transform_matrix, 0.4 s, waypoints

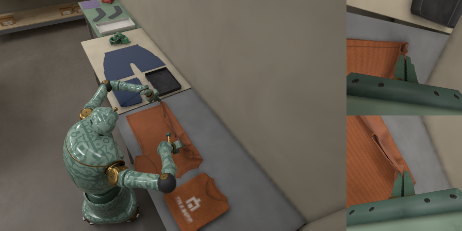R 568 -215 944, 74 11 -66, 65 -35 68, 3. L 683 278 886, 58 -5 -82, 81 -8 58, 2. Base. Camera 72 -771 2193, 37 50 -78, 83 -55 4
right matrix: 0.155 0.651 0.743 0.568 0.932 -0.346 0.109 -0.215 0.329 0.676 -0.660 0.944; gripper: 0.003
left matrix: 0.089 0.813 0.576 0.683 0.996 -0.077 -0.046 0.278 0.007 0.578 -0.816 0.886; gripper: 0.002
base: 0.000 0.000 0.000

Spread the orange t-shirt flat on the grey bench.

right matrix: 0.150 0.734 0.663 0.524 0.943 -0.307 0.127 -0.210 0.297 0.606 -0.738 0.894; gripper: 0.002
left matrix: 0.090 0.818 0.568 0.661 0.996 -0.079 -0.044 0.280 0.009 0.570 -0.822 0.861; gripper: 0.001
